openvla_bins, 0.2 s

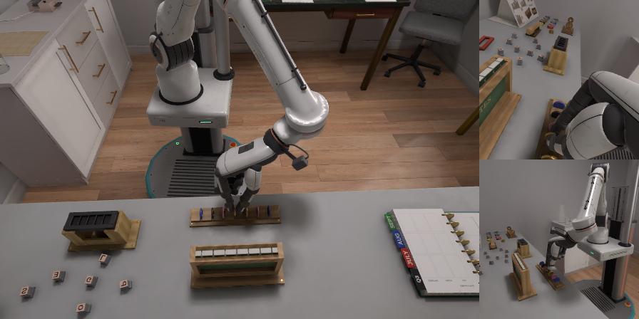R -14 121 673, -9 86 51, -99 -11 2, 0, tips 21 53 177, 24 74 179, 9 62 102, -14 57 91, -30 56 82. Camera 657, 0 -63 -78

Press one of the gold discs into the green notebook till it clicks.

122 115 96 128 128 128 0 128 124 129 127 133 130 128 128 126 128 128 126 128 129 126
